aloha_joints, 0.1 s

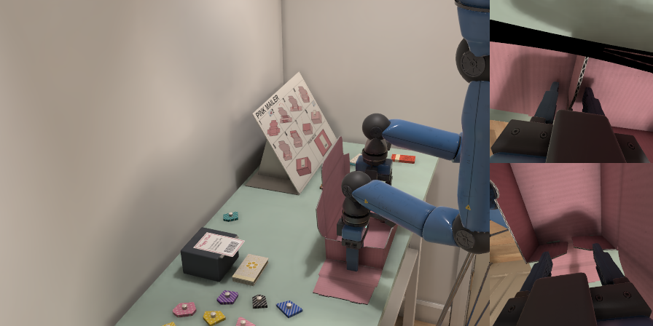R joints -23 1 103 0 -103 -81, 413 -75 79, 1 0 -100, 97 23 1, 71. L joints -15 -10 103 0 -93 27, 361 140 15, 0 -1 -100, 21 -98 0, 42. Torso joints 739. Base. Camera -178 1314 964, 53 -71 -45, -82 -57 -6
[-0.256, -0.172, 1.790, 0.006, -1.623, 0.468, 0.45, -0.399, 0.019, 1.793, -0.001, -1.804, -1.407, 0.75, 0.739, 0.000, 0.000, 0.000]

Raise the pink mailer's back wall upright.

[-0.248, -0.167, 1.767, 0.005, -1.608, 0.454, 0.14, -0.397, 0.022, 1.767, -0.001, -1.794, -1.409, 0.76, 0.737, 0.000, 0.000, 0.000]
